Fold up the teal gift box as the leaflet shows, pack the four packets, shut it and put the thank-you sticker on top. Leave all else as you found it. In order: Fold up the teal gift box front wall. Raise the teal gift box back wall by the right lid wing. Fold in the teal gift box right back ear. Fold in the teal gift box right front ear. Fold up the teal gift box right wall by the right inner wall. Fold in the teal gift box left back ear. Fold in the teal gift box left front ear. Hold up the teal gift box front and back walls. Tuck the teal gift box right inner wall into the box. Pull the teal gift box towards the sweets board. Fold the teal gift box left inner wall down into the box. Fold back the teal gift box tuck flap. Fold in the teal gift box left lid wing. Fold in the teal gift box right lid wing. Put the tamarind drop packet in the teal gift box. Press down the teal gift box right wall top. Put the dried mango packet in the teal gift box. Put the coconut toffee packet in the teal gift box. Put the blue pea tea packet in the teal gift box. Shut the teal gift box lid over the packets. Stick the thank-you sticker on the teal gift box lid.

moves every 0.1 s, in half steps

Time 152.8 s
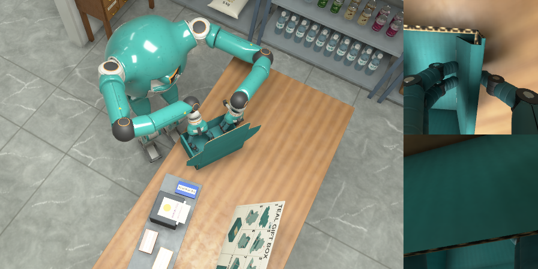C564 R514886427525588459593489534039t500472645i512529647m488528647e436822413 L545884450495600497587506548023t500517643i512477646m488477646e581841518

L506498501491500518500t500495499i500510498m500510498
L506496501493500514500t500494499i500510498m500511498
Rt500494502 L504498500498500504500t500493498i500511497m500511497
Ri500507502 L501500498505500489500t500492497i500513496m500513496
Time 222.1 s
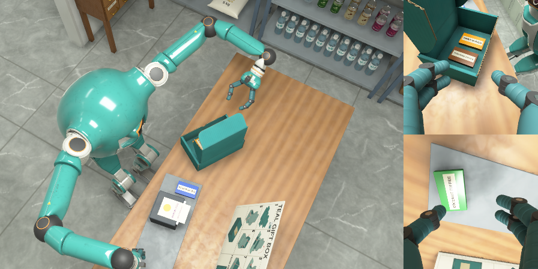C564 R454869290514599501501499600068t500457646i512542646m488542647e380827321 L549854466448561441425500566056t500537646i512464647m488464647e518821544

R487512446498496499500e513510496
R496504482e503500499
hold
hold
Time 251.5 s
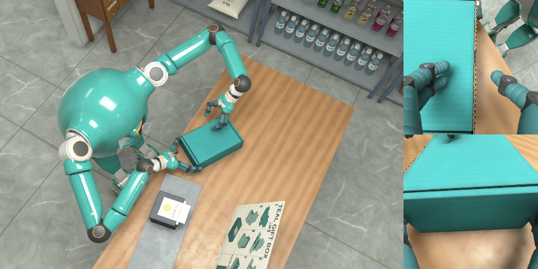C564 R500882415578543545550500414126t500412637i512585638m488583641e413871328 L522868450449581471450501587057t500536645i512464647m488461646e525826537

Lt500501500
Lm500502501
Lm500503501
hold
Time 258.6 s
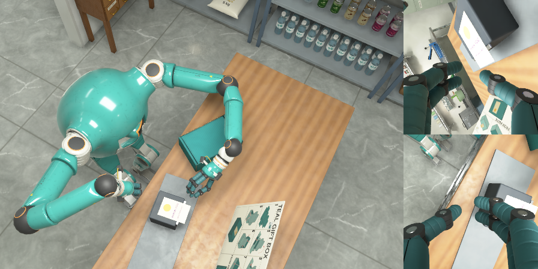C564 R445846361524594523596474507016t500480645i512512646m488513645e365819326 L503856362439548438559581504023t500521645i512480647m488480646e537834474

Rt500509498i500495499m500496499 L500536491504500511500
Rt500502501i500502501m500502501 L500552487505500516500e498556481
Rt500500501i500503501 L500556487507500517500e496562482
L496550485505500516500e493554479
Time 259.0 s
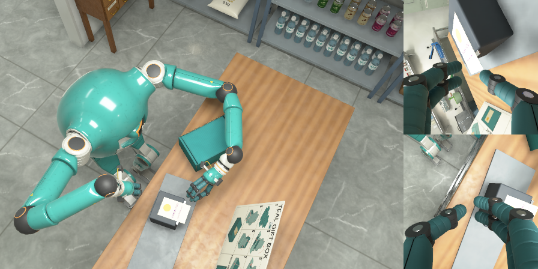C564 R445846361524594523596474507012t500485645i512513646m488514646e365819326 L503865360434544439551586507023t500521645i512480647m488480646e537844470

R500498500 L492538480503500513500e489546477
L489524477501500507500e488534474
L486510475501500503500
L483502476
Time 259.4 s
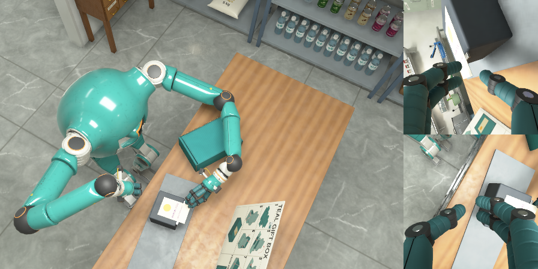C564 R445846361524594523596474507014t500484645i512515647m488515647e365819326 L501871355431541440545589508023t500521645i512480647m488480646e535851465

L481500475
L484500474
L483500476
L482500478
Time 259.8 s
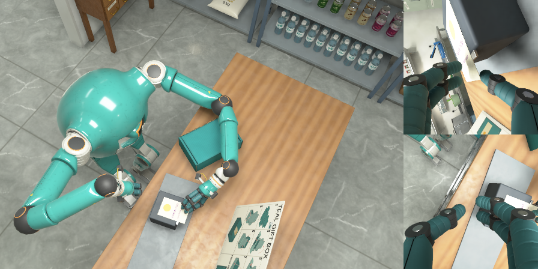C564 R445846361524594523596474507014t500484645i512515647m488515647e365819326 L497871350431541440545589508023t500521645i512480647m488480646e532851459

L484500479
L488500483
hold
hold
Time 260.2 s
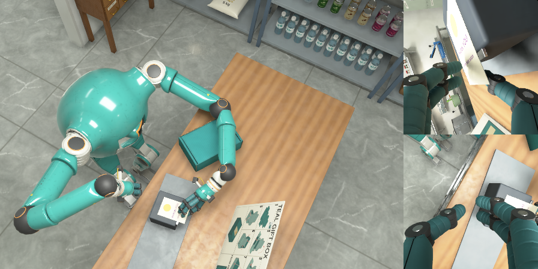C564 R445846361524594523596474507014t500484645i512515647m488515647e365819326 L495871346431541440545589508023t500521645i512480647m488480646e531851456

L500498500
hold
Lt500495500i500505500m500505500
hold
Lt500495500i500506500m500505500
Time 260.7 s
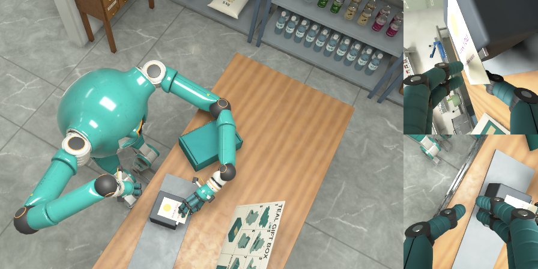C564 R445846361524594523596474507014t500484645i512515647m488515647e365819326 L495871346431541440545589508017t500517645i512483647m488483647e531851456

Lt500495500i500506500m500505500
Lt500495500i500506500m500505500
Lt500495500i500506500m500505500
Lt500495500i500506500m500505500
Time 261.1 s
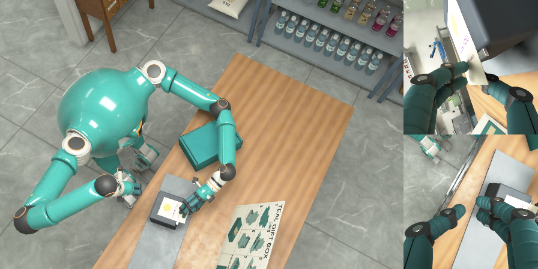C564 R445846361524594523596474507014t500484645i512515647m488515647e365819326 L495871346431541440545589508005t500511645i512490647m488489647e531851456

Lt500495500i500506500m500505500
Lt500499500i500501499m500505500
Lt500496498i500505497m500502498
Lt500489494i500512494m500507496
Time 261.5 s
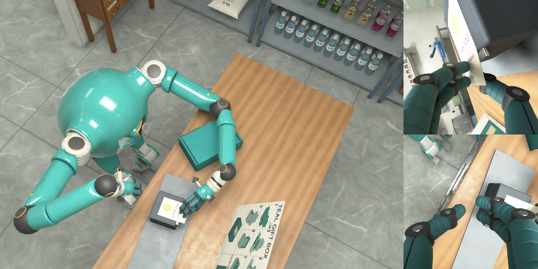C564 R445846361524594523596474507014t500484645i512515647m488515647e365819326 L495871346431541440545589508000t500509646i512491647m488494647e531851456

Lt500482490i500517492m500512493
L503498499t500481490i500518492m500514494
L505492498m500513494
L511486496
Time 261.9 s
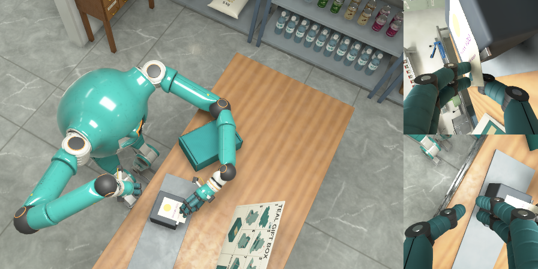C564 R445846361524594523596474507014t500484645i512515647m488515647e365819326 L495870346431541440545589508000t500507644i512493646m488494645e531851456

L513480496
L513478496499500497500t500484491m500514493
L512476495498500495500
L513466497497500492500e501468498
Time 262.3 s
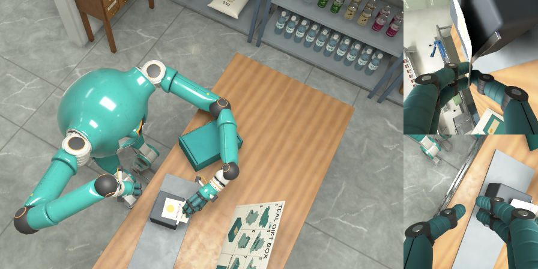C564 R445846361524594523596474507014t500484645i512515647m488515647e365819326 L498866345432542440547588508000t500506644i512494646m488494646e530848455

L511454501498500490500e503460504
L510446507496500489500e505460507
L506442510496500491500e505460507
L505438512497500492500
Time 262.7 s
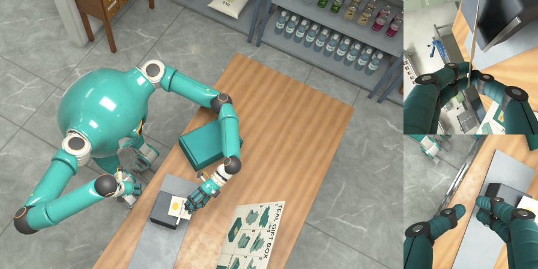C564 R445846361524594523596474507014t500484645i512515647m488515647e365819326 L500854346435545439553584506000t500506644i512494646m488494646e531839456

L503438513497500492500
L502450510498500495500
L500478504
L502496501
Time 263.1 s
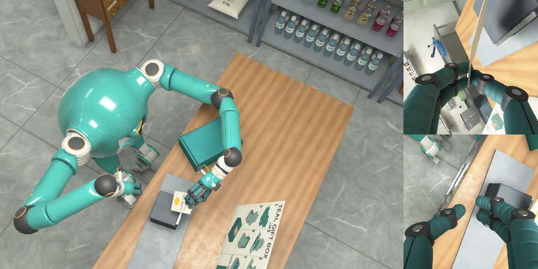C564 R445846361524594523596474507014t500484645i512515647m488515647e365819326 L500845348437547438557582505000t500506644i512494646m488494646e531833457

hold
hold
L500494509513484493500
L498488517525468486500
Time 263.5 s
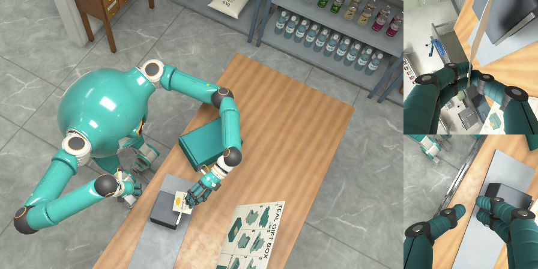C564 R445846361524594523596474507014t500484645i512515647m488515647e365819326 L501845349441550437558581511000t500506644i512494646m488494646e532831459

Re500500500 L494482521527462482500e496408534
L495488520524458483500e487406527
L496488518521456484500e478408525
L493492519519454485500e470412519
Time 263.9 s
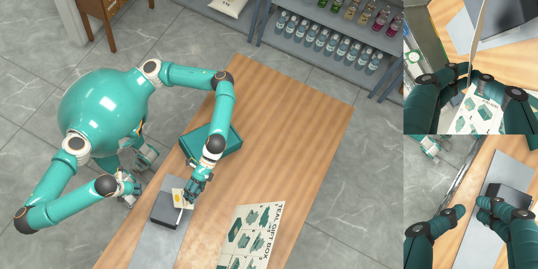C564 R445846361524594523596474507014t500484645i512515647m488515647e365819326 L500842353468568434559569543000t500506644i512494646m488494646e529812465

L493492519514454485500e463414515
L493494519512452486500
L493496519507452486500
L492500521503452486500e456438498
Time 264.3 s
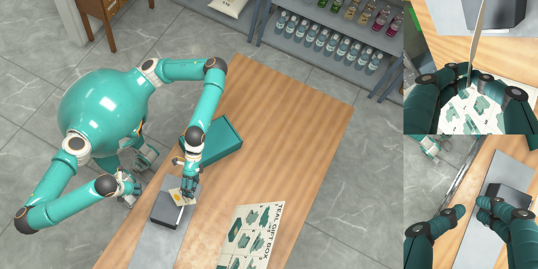C564 R445846361524594523596474507014t500484645i512515647m488515647e365819326 L499841357500575434546558567000t500506644i512494646m488494646e521794468

L494502521499450484500e466460492
L494502521495450484500e474480480
L495504520490452484500e481494475
L495502520486454484500e483502467
